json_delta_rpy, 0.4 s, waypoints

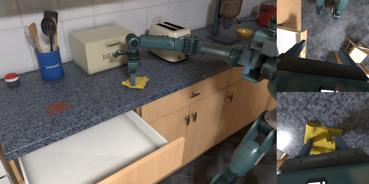R 383 -648 925, 0 -1 -100, -55 -83 1, 72. L 351 -30 1201, 0 0 -100, 0 100 0, 110. Camera 949 217 1503, -48 -69 -54, -82 57 -1

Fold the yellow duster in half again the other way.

{"right": {"position": {"x": -3.6, "y": -5.0, "z": -5.0}, "rotation": {"roll": 0.1, "pitch": 0.1, "yaw": -0.9}, "grip": 0.75}, "left": {"position": {"x": 0.7, "y": -0.8, "z": 0.0}, "rotation": {"roll": 0.1, "pitch": 0.0, "yaw": 0.0}}}
